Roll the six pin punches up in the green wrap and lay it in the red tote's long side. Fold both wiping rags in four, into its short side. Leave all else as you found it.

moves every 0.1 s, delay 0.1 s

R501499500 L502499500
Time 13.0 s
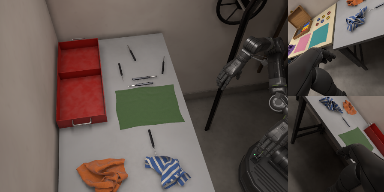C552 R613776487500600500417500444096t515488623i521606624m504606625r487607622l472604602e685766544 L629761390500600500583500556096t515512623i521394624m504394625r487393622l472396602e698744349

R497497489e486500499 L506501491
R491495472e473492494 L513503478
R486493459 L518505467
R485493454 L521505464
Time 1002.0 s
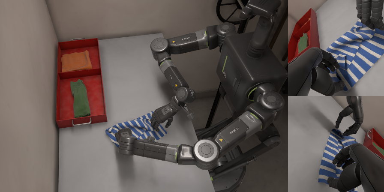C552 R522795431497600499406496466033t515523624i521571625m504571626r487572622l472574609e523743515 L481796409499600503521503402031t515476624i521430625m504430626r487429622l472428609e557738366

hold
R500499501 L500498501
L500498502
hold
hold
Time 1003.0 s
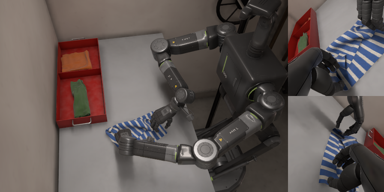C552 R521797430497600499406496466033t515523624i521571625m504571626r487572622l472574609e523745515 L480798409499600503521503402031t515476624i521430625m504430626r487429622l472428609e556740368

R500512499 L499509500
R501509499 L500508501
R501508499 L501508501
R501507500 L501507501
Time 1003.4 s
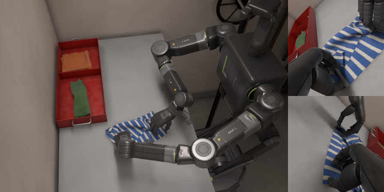C552 R521802429497600499406496466033t515523624i521571625m504571626r487572622l472574609e524748514 L479803409499600503521503402031t515476624i521430625m504430626r487429622l472428609e556742369

R501507501 L501507500
R501507501 L500507501
L501504501
R501501501
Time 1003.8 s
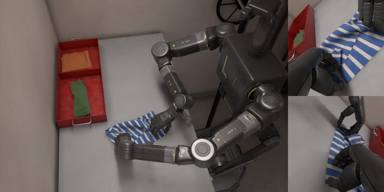C552 R521805429496600499406496466033t514523624i521571625m504571626r487572622l472574609e524749514 L479805409499600503522504402032t516477624i521430625m504430626r487429622l472428609e556743370

hold
R500501501
hold
Rt501505500i500496500m500494500r500495500l500495500 L501501501t500496500i500505500m500506500r500506500l500505500
R499501501 L500501502
Rm500494500r500495500l500495500 Li500505500m500506500r500506500l500505500
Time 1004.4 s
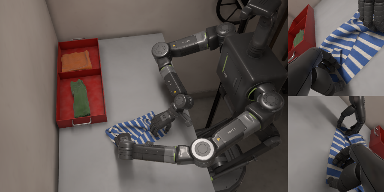C552 R521805429497600499406496466029t515524624i521569625m504568626r487569622l472571609e524749514 L479805409499600503522503402028t515476624i521432625m504433626r487432622l472430609e556743371

R498501500t500505500i500496501m500494500r500495500l500495500 Lt500496500i500505500m500506499r500506500l500505500
R498501500t500505500m500494500r500495500l500495500 L501501502t500496500i500505500m500506500r500506500l500505500
Ri500495500m500494500r500495500l500495500 Lt500496500i500505500m500505500r500506500l500505500
R499501501t500505500i500493500m500494500r500495500l500495500 L501501502t500496500i500505500m500505500r500506500l500505500
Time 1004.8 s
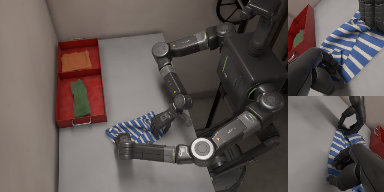C552 R521805429497600499406497466018t515529625i521564626m504561626r487563622l472565609e524749514 L479805409499600503521503402018t515472624i521439625m504440625r487440622l472436609e555743371

R498501501t500505500i500493500m500494500r500495500l500495500 L501501502t500496500i500505500m500506500r500506500l500505500
Rt500505500i500494500m500494500r500495500l500495500 Lt500495500i500505500r500506500l501505500
R498501501t500506499i500492499m500494499r500495500l500495500 L500501502t500495500i500506500m500506500r500506500l501505500
R499501500t500506499i500493499m500494499r500495500l500495500 Lt500495500i500506500m500506500r500506500l500505500
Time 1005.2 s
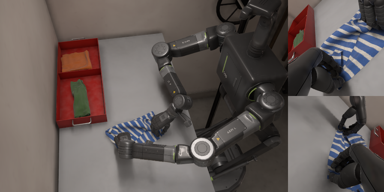C552 R520805428497600498406496466006t515534625i521557626m504554626r487557622l472559609e524749514 L479805410499600503521503402007t515468624i521445626m504446626r487447622l472442609e555744371

R498501500t500505500i500493500m500494500r500495500l500495500e499497498 L501501502t500495500i500506499m500506500r500506499l500505500
Rt500504500i500494499r500495500l501495500 Lt500494500i500506499m500505500l500505500
R499500501t500504500i500495499r500495500l501495500 L501501501t500494500l500505500
R499501501t500503499i500499500m500498499r500495500l500496500 Lt501490497i499505498m500503498
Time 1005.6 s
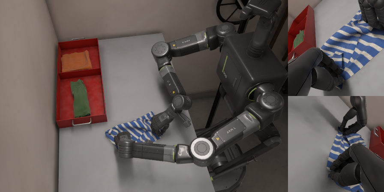C552 R519805428497600498406496466000t515537625i521551626m504549626r487551622l472553609e524748514 L479805411499600503521504402000t515465625i521449626m504451626r487453621l472449609e555744371

Rt502519493i499491496m500494496l500497500 Lt502474489i498514494m501508495
Rt504533484i498483492m501490494 Lt505461479i497522489m502512493
Rt506542476i497477488m502487492 Lt506458476i497525488m502513493
Rm502487493
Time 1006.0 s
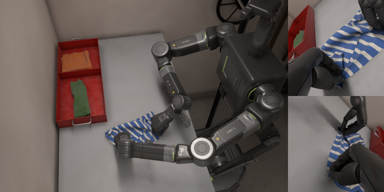C552 R519805428497600499406496466000t515539624i521550625m504548626r487547622l472549609e524748514 L479805411499600503521504402000t515462625i521450625m503454625r487453621l472451609e555744371

hold
hold
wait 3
R501497501 L502498500500500500500
R500493501 L502495501
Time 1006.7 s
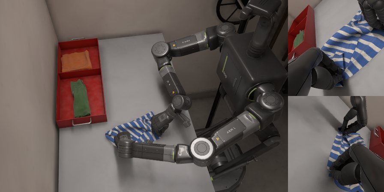C552 R519806428497600499406496466000t515541624i521549625m503547625r487547622l472549609e524748514 L479805411499600504521504402000t515461624i522450626m503455624r487453621l472451609e555744371

R500490501 L502492501501500500500
R501489501 L502489501e500493496
R501490501500500501500 L502489501
R501490501 L502489502501500501500
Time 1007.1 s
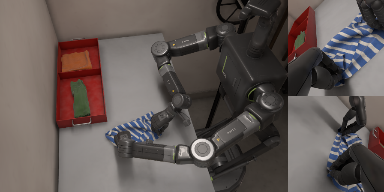C552 R519802428496600499406496466000t515541624i522550625m503547626r487547622l472549609e523747514 L479802410499600504521505402000t514459623i522449626m503455625r487453621l472451609e556741369

R500488502499500501500 L502488502t506463478
R500486503499500501500 L501486502501499501500
R500484503499499502500 L501484503501498500500
R500483504 L502483503502498500500
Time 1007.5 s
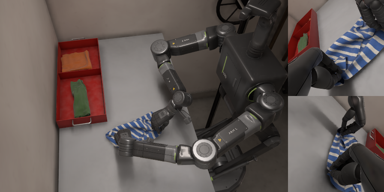C552 R518798429495600498406494466000t515541624i522550625m503547626r487547622l472549609e523745515 L479798411498600506522506403000t514457623i522449626m503453626r487453621l472451609e557740367

R499482504500499501500e497488504 L502481503502498501500
R499482504500499501500e497487505 L501481502502498501500
R499481504499498502500 L501481502502498500500
R500483505 L501483502502498500500
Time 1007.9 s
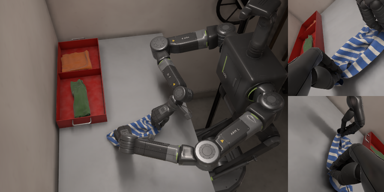C552 R518791430493600497407492465000t515541624i522550625m503547626r487547622l472549609e522740517 L480791412497600508525509404000t514457623i522449626m503452626r487453621l472451609e558737365

R501489503 L501489502
R501495502
hold
hold
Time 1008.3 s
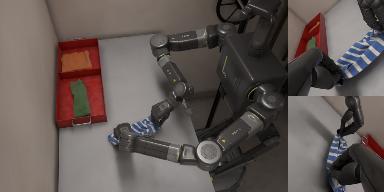C552 R518787431492600497407492464000t515541624i522550625m503547626r487547622l472549609e521739518 L480787412497599510526510404000t514457623i522449626m503452626r487453621l472451609e558736364

hold
hold
L501499502
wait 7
R500486505500498501500 L503485501502497501500
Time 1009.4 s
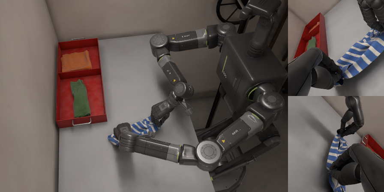C552 R518787431492600497407492464000t515541624i522550625m503547626r487547622l472549609e521739518 L480787412497599510526510404000t514457623i522449626m503452626r487453621l472451609e558736364

R499472509499497502500 L504472501504494502500
R498464511499496502500e497479515 L505463501505493503500e512486482
R499464511499496502500e497478515 L506465501505493502500t507465479e511485485
R499465512499496502500e498479516 L506465501505493502500
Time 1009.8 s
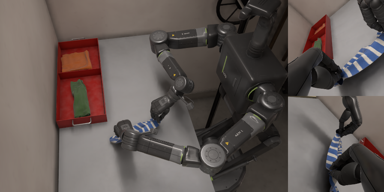C552 R517777434490599496409489460000t514541624i522549625m503547626r487547622l472549609e520732523 L481777413494599515533516407000t514456622i522449626m502451627r487453621l472451609e563731357

R500465512499496501500 L506466501505493502500
R501466512499496501500 L508466502505493502500
R501465512499495502500 L510465502505492502500
R502467513499493502500 L514466502504491502500
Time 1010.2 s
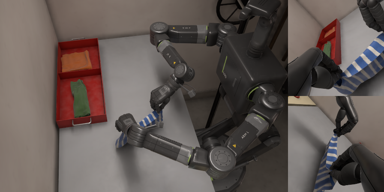C552 R517763438488599493412487455000t514541624i522549625m503547626r487547622l472549609e521725529 L483764413490597521542523412000t513455622i522449626m502450627r487453621l472451609e568727351

R503467513499492501500 L516467502503489502500e520482483
R504468513499492501500 L517467502503488503500
R504468512499491501500 L518468502503488503500
R504469512499491501500e505485521 L519469502503489503500
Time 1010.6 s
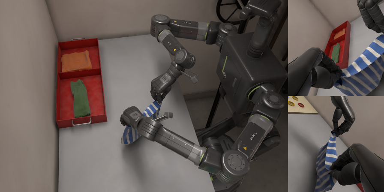C552 R518750443487599491417484446000t514541624i522549625m503547626r487547622l472549609e522719537 L489750413483596523554529421000t513454622i522449626m502450627r487453621l472451609e577720344

R504468513499491501500 L519469502503489502500
R505468513499491502500 L520468502503489502500
R505469513499491501500 L520469503503489503500
R505469513499491501500 L520469503503488503500
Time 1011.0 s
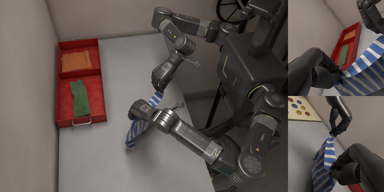C552 R520738447486598488426482436000t514541624i521549625m503547626r487547622l472549609e525713545 L496738414476594524564534431000t513454622i522449626m502450627r487453621l472451609e585714339

R505469513499492501500 L519469503504488502500e521481493
R505468513499492501500 L520468502503489502500e519482495
R505471512499492501500 L519471502503490502500
R503481508499494501500 L512480502502493502500
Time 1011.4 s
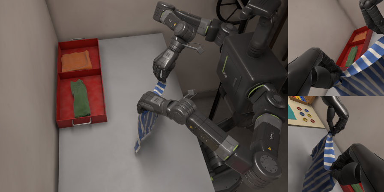C552 R521725452487598485434480428000t514541624i521549625m503547626r487547622l472549609e527710551 L504726414468592524573539444000t513454622i522449626m502450627r487453621l472451609e593707337

R502492504 L505491501
hold
hold
hold
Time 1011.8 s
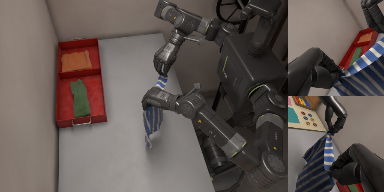C552 R522722453487598484437479425000t514541624i521549625m503547626r487547622l472549609e528710552 L506722414466591524575541448000t513454622i522449626m502450627r487453621l472451609e594706337

hold
hold
hold
hold
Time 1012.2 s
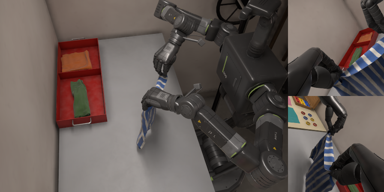C552 R522722453487598484437479426000t514541624i521549625m503547626r487547622l472549609e528710552 L506722414466591524575541448000t513454622i522449626m502450627r487453621l472451609e594706337

hold
hold
hold
hold
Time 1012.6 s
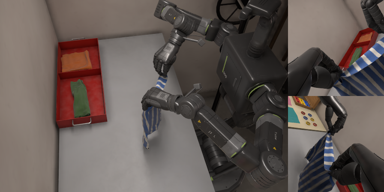C552 R522722453487598484437479426000t514541624i521549625m503547626r487547622l472549609e528710552 L506723414467591524575541448000t513454622i522449626m502450627r487453621l472451609e594706337

hold
hold
hold
hold
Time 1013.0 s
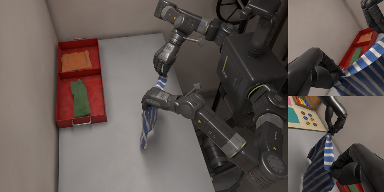C552 R522722453487598484437479426000t514541624i521549625m503547626r487547622l472549609e528710552 L506723414467591524575541448000t513454622i522449626m502450627r487453621l472451609e594706337

hold
hold
hold
hold
